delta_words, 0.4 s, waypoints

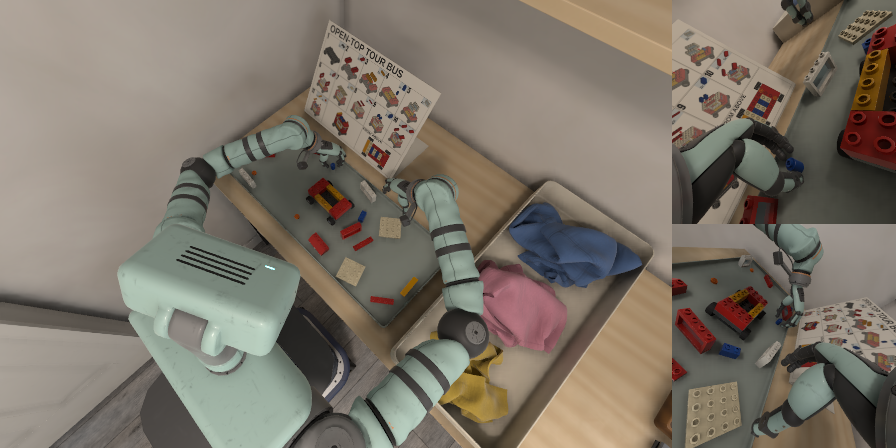R 133 798 404, 0 100 -1, -52 0 85, 74, tips 12 -4 104, 20 82 105, 6 82 105. L -48 870 579, 1 100 0, -97 1 -24, 25, tips 12 -20 104, 20 -58 105, 5 -58 105. Base. Camera 897, -4 92 39, 100 4 0

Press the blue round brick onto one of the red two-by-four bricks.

R right 0t500500500i500500500m500500499 L down 2 tipaway 0 close 10t500495500i500504500m500506500
